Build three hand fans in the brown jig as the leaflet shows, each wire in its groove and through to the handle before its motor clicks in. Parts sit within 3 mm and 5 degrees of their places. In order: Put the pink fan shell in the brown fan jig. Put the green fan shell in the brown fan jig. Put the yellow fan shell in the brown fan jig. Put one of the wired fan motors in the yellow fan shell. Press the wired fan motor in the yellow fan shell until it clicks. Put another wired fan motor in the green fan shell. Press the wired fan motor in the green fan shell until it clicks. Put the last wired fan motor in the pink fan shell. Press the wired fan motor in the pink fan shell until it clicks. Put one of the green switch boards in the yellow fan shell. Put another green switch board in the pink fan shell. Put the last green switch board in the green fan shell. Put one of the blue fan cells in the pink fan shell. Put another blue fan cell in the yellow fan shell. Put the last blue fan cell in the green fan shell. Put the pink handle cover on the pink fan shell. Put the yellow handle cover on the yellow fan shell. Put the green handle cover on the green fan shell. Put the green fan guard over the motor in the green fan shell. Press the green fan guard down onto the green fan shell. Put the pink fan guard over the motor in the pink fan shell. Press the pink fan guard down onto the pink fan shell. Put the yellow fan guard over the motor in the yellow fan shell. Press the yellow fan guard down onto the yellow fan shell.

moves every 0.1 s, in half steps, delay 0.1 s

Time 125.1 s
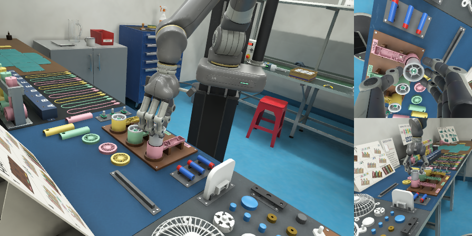C525 R497595437498600492458492410051t500463676i530532678m500538678r470531677e557454477

R501504497505520497500
R501502497505506497500i500501500
R497504499504482498500
R497504499502478499500
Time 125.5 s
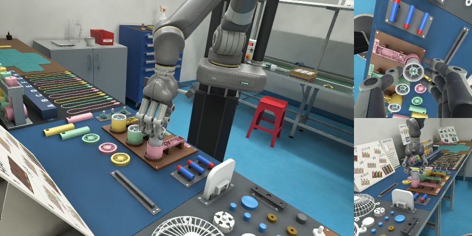C525 R497595436500600497457497410052t500463676i530533678m500538678r470532677e558456473

R500502500500486500500m500494499
R502502499500496500500t500504499m500493499
R500502500500508500500i500499500
R500502500500524500500
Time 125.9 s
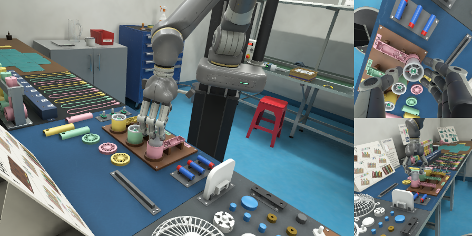C525 R497596436500600498467498406052t500463676i530533678m500538678r470532677e556456473

R500504500500534500500m500494499
R500504500500522500500
hold
R500502500500516500500
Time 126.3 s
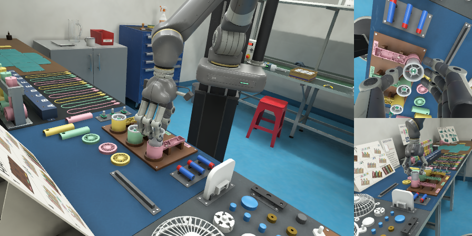C525 R497597436500600498450498413052t500463676i530533678m500538678r470532677e558458471

R500504500500530500500
R502502499500522500500
hold
hold
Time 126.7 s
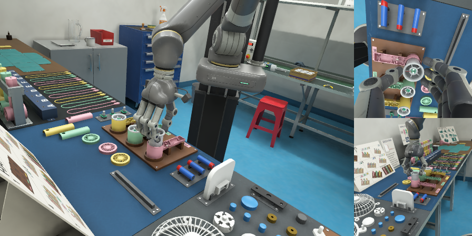C525 R497598436500600498438498421052t500463676i530532678m500538678r470532677e559459470

hold
hold
R499500498500526500500
R497502499500552500500e527518481
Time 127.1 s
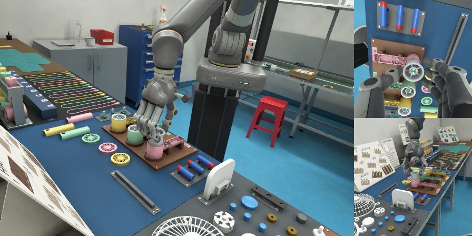C525 R497598436500600498438498422052t500463676i530532678m500538678r470532677e559459470

R499502498500558500500
R499502498500558500500
R498502501500552500500
R500504500500540500500
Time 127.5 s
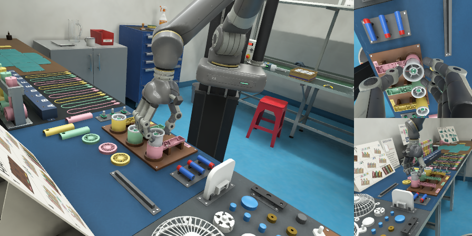C525 R496598436499600498411498454052t500463676i530532678m500538678r470532677e565463466

R500504500500506500500
R500504500500472500500
R499504503498456501500e485490509
R501504502498460501500
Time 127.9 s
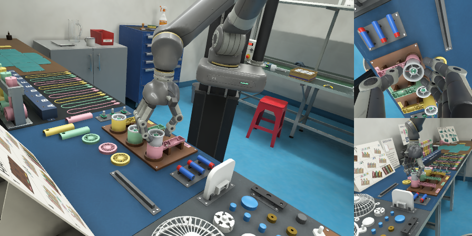C525 R496599435499600498408498460052t500463676i530532678m500538678r470532677e565464465

R502504499500494500500
R500504500502528499500
R499504498500542500500
R499504498500540500500
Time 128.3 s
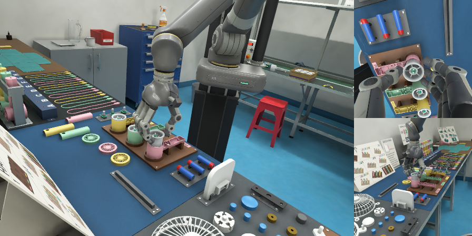C525 R496600436499600498411498455052t500463676i530532678m500538678r470532677e565464465

R501504502500506500500
R500504500500472500500
R498502501500458500500
R501502502500456500500
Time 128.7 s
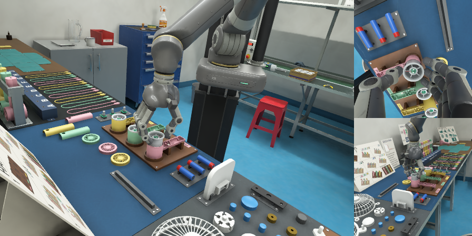C525 R497601435499600498408498460052t500463676i530532678m500538678r470532677e565465464

R503502501500468500500
R500500500500482500500
R500500500500492500500
hold
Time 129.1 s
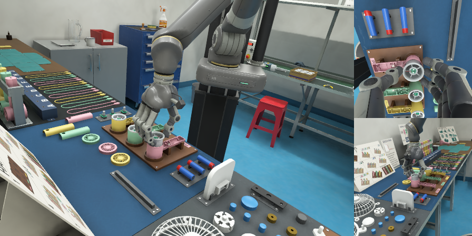C525 R497601436499600498421498439052t500463676i530532678m500538678r470532677e562463466

hold
hold
hold
hold
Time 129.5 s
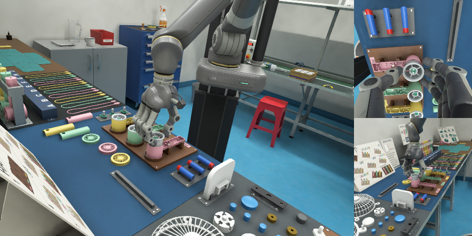C525 R497601436499600498421498438052t500463676i530532678m500538678r470532677e561463466

hold
hold
R500502500500528500500
R499504498500556500500
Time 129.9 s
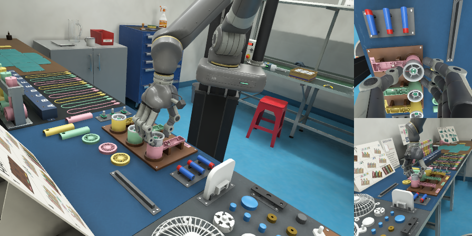C525 R497601436499600498421498438052t500463676i530532678m500538678r470532677e561463466

R499504498501556502500e531524477
R499504498500542500500
R500504500498506501500
R499504503499470503500
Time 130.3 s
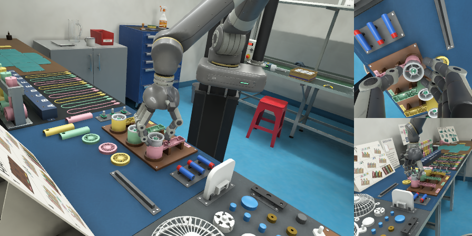C525 R497602435498600499404498472052t500463676i530532678m500538678r470532677e567467462

R501504502499456503500
R503504501499456503500
R501502502499466503500
R501500502500476500500
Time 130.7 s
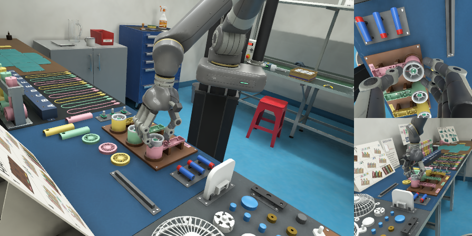C525 R497603436497600497415496447052t500463676i530532678m500538678r470532677e563464464

R500498500500488500500
R498500501500496500500
hold
hold
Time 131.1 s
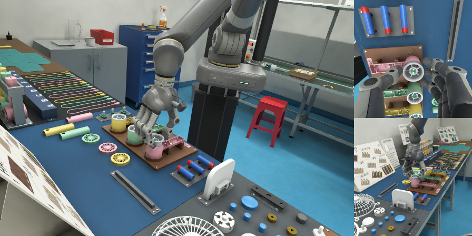C525 R497603436497600497422496438052t500463676i530532678m500538678r470532677e561463466

hold
hold
hold
R500500500498508501500e512506497
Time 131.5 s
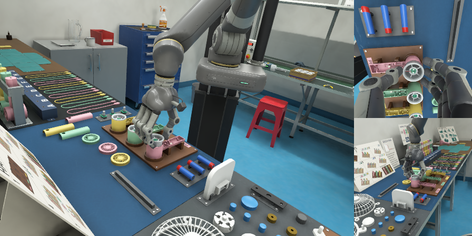C525 R497603436497600497422496438052t500463676i530532678m500538678r470532677e561463466

R502502499498512501500e514506496
R502502499499494503500
R500502500499470503500
R499502503498460501500
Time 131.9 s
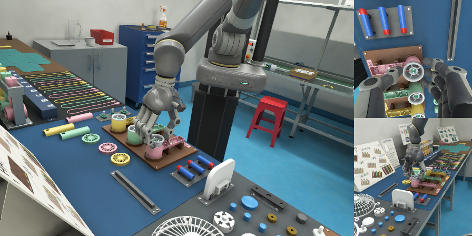C525 R497604436496600496421494439052t500463676i530532678m500538678r470532677e562463465

R499502503498466501500
R500502500498494501500
R501502497500526500500
R501502497500540500500m500493499r500499500
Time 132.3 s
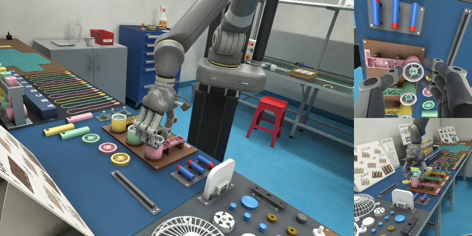C525 R497604436496600494435493425052t500463676i530532678m500538678r470532677e558461468

R499504498500534500500t500505499
R500504500500506500500
R501504502500474500500m500494499
R499504503500460500500
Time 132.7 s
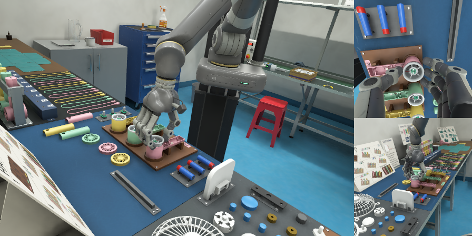C525 R497605436495600495421493439051t500463676i530532678m500538679r470532677e561463465

R499502503498466501500t500503499e484494508
R500502500500494500500r500501500
R502502499502522499500
R501504497t500504500m500493499
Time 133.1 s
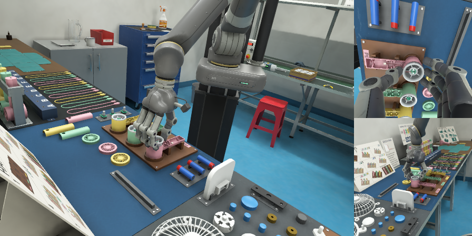C525 R497606436496600494435493425052t500463676i530532678m500538679r470532677e559462466

R499506498502502499500t500506499m500492498r500499500
R496504502503496497500t500507499i500499500r500498500
R498504501
R500502500t500506499m500493499r500499500
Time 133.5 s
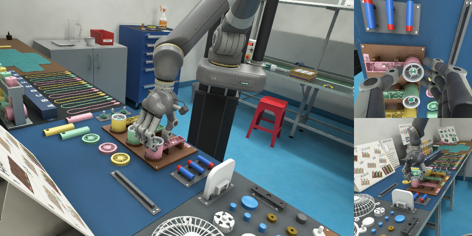C525 R497607436498600496430495429051t500463676i530532678m500537678r470532677e559464465

Rt500504499m500494499r500501500
Rt500503499i500501499
Ri500501500
Rt500502500i500502500m500495500r500502501
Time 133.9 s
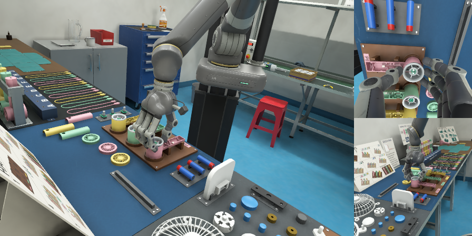C525 R497607436498600496430496429051t500463676i530532678m500538678r470531677e559464464

Rt500504499i500501500m500493499r500501500
Rt500506499i500499500m500492499r500499500
hold
Rt500504499i500499500m500494499r500499500
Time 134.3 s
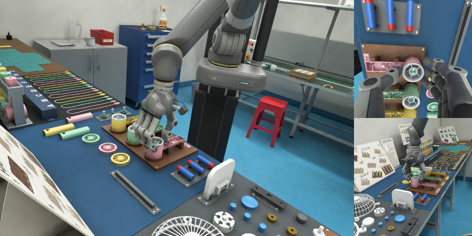C525 R497607436498600496430496429051t500463676i530533678m500537679r470532678e559464464

Rt500501500i500501500m500498500r500501500
Rt500499500i500502500m500501500r500502500
Rt500497500i500504500m500502500r500504500
Rt500496500i500504500m500503500r500505500
Rt500495500i500505500m500504500r500505500
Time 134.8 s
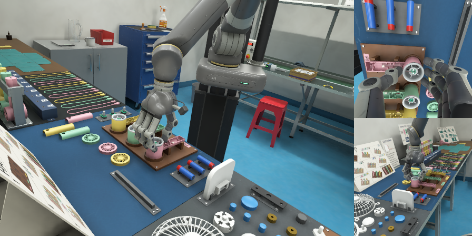C525 R497607436498600496430496429054t500462676i530534678m500539679r470533678e559464464

Rt500497500i500505500m500502500r500505500
Rm500500499
R500498500
R500486500
